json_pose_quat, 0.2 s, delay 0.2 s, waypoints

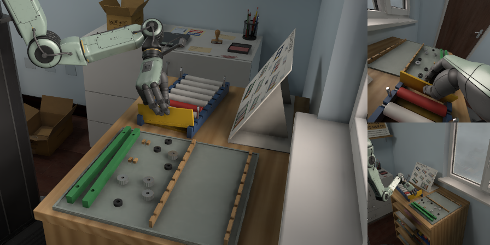R 519 206 77, 39 1 -92, 17 -98 6, 1, tips 20 44 148, 31 64 149, 9 64 149, -13 51 67. Base. Camera 1153 -718 668, -45 74 -49, 84 54 4
{"arm": {"position": [0.519, 0.206, 0.077], "rotation": [0.012, 0.975, 0.092, 0.201], "gripper": 0.001, "thumb": [0.020, 0.044, 0.148], "index": [0.031, 0.064, 0.149], "middle": [0.009, 0.064, 0.149], "ring": [-0.013, 0.051, 0.067]}, "base": [0.000, 0.000, 0.000]}

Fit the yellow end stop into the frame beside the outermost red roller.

{"arm": {"position": [0.521, 0.206, 0.069], "rotation": [0.012, 0.976, 0.093, 0.199], "gripper": 0.011, "thumb": [0.019, 0.038, 0.149], "index": [0.031, 0.071, 0.149], "middle": [0.010, 0.071, 0.150]}, "base": [0.000, 0.000, 0.001]}
